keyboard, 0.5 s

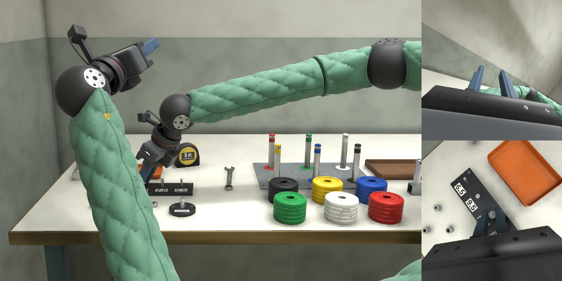R -168 392 1026, -45 87 21, 43 0 90, 16. L -132 59 889, 37 -29 89, 83 -33 -45, 34. Camera 421, 0 27 96, 100 0 0

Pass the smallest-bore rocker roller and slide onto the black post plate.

R> r1 z18 L> w1
